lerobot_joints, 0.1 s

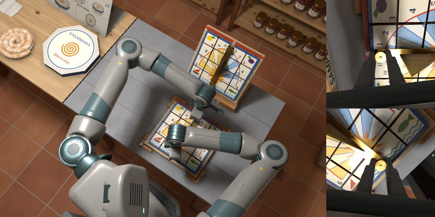R joints 87 9 -97 129 -97 86 -7, 359 34 47, 0 0 -100, -80 -60 0, 23. L joints 91 23 -99 106 88 -81 6, 555 54 48, 0 0 -100, -97 -23 0, 23. Torso joints 663. Base. Camera 60 -145 1407, 29 24 -93, 65 -76 1
{"right_j1.pos": 87.1, "right_j2.pos": 8.8, "right_j3.pos": -96.7, "right_j4.pos": 129.0, "right_j5.pos": -97.0, "right_j6.pos": 86.2, "right_j7.pos": -6.6, "right_grip.pos": 18, "left_j1.pos": 90.8, "left_j2.pos": 23.3, "left_j3.pos": -98.9, "left_j4.pos": 106.1, "left_j5.pos": 88.1, "left_j6.pos": -81.5, "left_j7.pos": 6.2, "left_grip.pos": 18, "t1.pos": 663.4, "forward.pos": 0.0, "left.pos": 0.0, "turn_left.pos": 0.0}

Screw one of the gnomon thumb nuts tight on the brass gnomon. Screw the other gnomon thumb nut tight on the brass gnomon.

{"right_j1.pos": 86.0, "right_j2.pos": 9.1, "right_j3.pos": -95.4, "right_j4.pos": 129.0, "right_j5.pos": -97.1, "right_j6.pos": 87.8, "right_j7.pos": 31.6, "right_grip.pos": 11, "left_j1.pos": 91.5, "left_j2.pos": 23.3, "left_j3.pos": -99.6, "left_j4.pos": 106.1, "left_j5.pos": 88.7, "left_j6.pos": -80.9, "left_j7.pos": -31.8, "left_grip.pos": 11, "t1.pos": 661.2, "forward.pos": 0.0, "left.pos": -0.1, "turn_left.pos": 0.0}
